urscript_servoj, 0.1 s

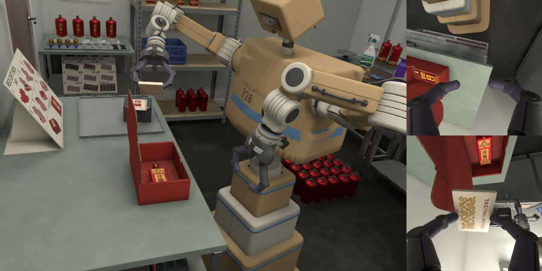R joints 126 56 -100 119 -40 15 20, 436 -132 309, 39 71 -58, -87 49 1, 56, tips 0 -37 138, 0 36 137. L joints 126 49 -104 131 -71 18 84, 338 234 167, 13 -21 -97, 3 98 -21, 48, tips 0 33 130, 0 -32 131. Torso joints 457. Base. Camera 860 771 685, -51 -72 -47, -84 53 10
servoj([2.1906, 0.9754, -1.7502, 2.0813, -0.6952, 0.2576, 0.3565]) # right
rq_move(142) # right
set_thumb([0.000, -0.037, 0.138]) # right
set_index([0.000, 0.036, 0.137]) # right
servoj([2.1956, 0.8625, -1.8081, 2.2844, -1.2462, 0.3199, 1.4660]) # left
rq_move(158) # left
set_thumb([0.000, 0.033, 0.130]) # left
set_index([0.000, -0.032, 0.131]) # left
set_torso([0.457])
set_base([0.000, 0.000, 0.0000])

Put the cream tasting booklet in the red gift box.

servoj([2.1433, 0.8238, -1.7121, 2.0528, -0.6601, 0.2144, 0.4184]) # right
rq_move(172) # right
set_thumb([0.000, -0.024, 0.134]) # right
set_index([0.000, 0.017, 0.131]) # right
servoj([2.1956, 0.8638, -1.8079, 2.2845, -1.2456, 0.3203, 1.4652]) # left
set_base([0.000, 0.000, 0.0002])
